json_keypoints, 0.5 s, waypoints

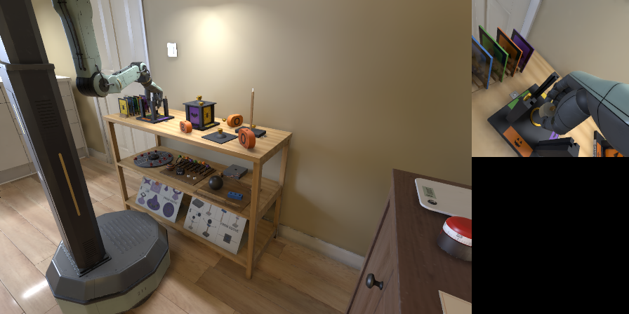R 481 241 861, 0 0 -100, 91 41 0, 29, tips 20 30 149, 31 79 150, 8 79 150, -14 52 67. Base. Camera -275 -1096 1185, 69 59 -42, 66 -75 3
{"arm": {"points": [481.2, 240.7, 981.5, 458.3, 230.9, 861.6, 503.3, 250.9, 861.4], "thumb": [19.6, 30.3, 148.8], "index": [31.1, 78.6, 150.2], "middle": [8.0, 78.7, 149.7], "ring": [-14.2, 51.6, 67.5]}, "base": [0.0, 0.0, 0.000]}

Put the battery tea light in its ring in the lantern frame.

{"arm": {"points": [480.4, 240.1, 937.0, 465.0, 233.8, 816.9, 496.4, 247.7, 817.1], "thumb": [21.4, 47.2, 144.9], "index": [29.8, 69.2, 147.8], "middle": [7.8, 72.4, 147.5], "ring": [-14.1, 51.6, 67.5]}}
